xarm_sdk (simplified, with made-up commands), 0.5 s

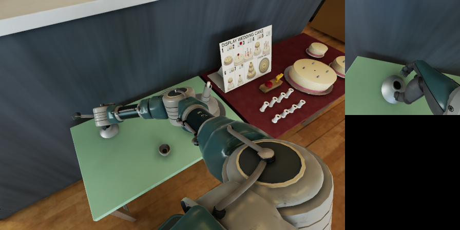R 683 -97 79, 12 20 -97, 86 -51 0, 51, tips 15 14 124, 23 79 125, 7 80 125, -10 40 66, -21 39 60. Base. Head -41 54. Camera 110 -51 784, 44 -38 -81, -65 -76 0
arm.set_servo_cartesian([683.1, -97.1, 79.1, 179.9, -13.8, 59.5])
arm.set_gripper_position(450)
arm.move_thumb(15.1, 13.8, 124.3)
arm.move_index(23.4, 79.4, 125.4)
arm.move_middle(6.5, 79.8, 125.3)
arm.move_ring(-9.8, 40.2, 66.0)
arm.move_little(-21.3, 39.2, 59.8)
base.move(0.0, 0.0, 0.0)
head.move(-40.9, 53.9)

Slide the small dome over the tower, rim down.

arm.set_servo_cartesian([687.9, -99.5, 45.8, 179.9, -13.8, 59.5])
arm.set_gripper_position(413)
arm.move_thumb(15.1, 16.8, 124.3)
arm.move_index(23.4, 76.4, 125.3)
arm.move_middle(6.5, 76.8, 125.3)
arm.move_ring(-9.9, 40.3, 66.3)
arm.move_little(-21.1, 39.2, 60.1)
